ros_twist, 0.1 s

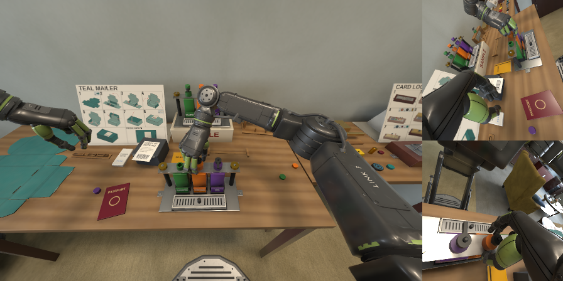R 404 45 142, 0 1 -100, -87 49 0, 42, tips 16 19 124, 23 75 126, 6 75 125, -10 40 66, -21 39 59. L 399 398 237, 0 0 -100, -47 88 -1, 14, tips 15 -32 124, 23 -61 126, 7 -61 125, -10 -40 66, -21 -39 59. Base. Head 0 43. Camera 105 3 532, 73 0 -68, 0 -100 0

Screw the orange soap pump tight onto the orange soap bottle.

right_twist: {linear: {x: 0.000, y: 0.000, z: 0.000}, angular: {x: 0.00, y: 0.00, z: 0.00}}
right_gripper: {position: 0.039}
right_thumb: {thumb_x: -0.006, thumb_y: 0.032, thumb_z: -0.002}
right_index: {index_x: 0.000, index_y: -0.035, index_z: -0.005}
right_middle: {middle_x: 0.000, middle_y: -0.025, middle_z: 0.000}
right_ring: {ring_x: 0.000, ring_y: 0.000, ring_z: 0.000}
right_little: {little_x: 0.000, little_y: 0.000, little_z: 0.000}
left_twist: {linear: {x: 0.000, y: 0.000, z: 0.000}, angular: {x: 0.00, y: 0.00, z: 0.00}}
left_gripper: {position: 0.014}
left_thumb: {thumb_x: 0.000, thumb_y: 0.000, thumb_z: 0.000}
left_index: {index_x: 0.000, index_y: 0.000, index_z: 0.000}
left_middle: {middle_x: 0.000, middle_y: 0.000, middle_z: 0.000}
left_ring: {ring_x: 0.000, ring_y: 0.000, ring_z: 0.000}
left_little: {little_x: 0.000, little_y: 0.000, little_z: 0.000}
cmd_vel: {linear: {x: 0.000, y: 0.000}, angular: {z: 0.00}}
head: {pan: 0.00, tilt: 0.00}
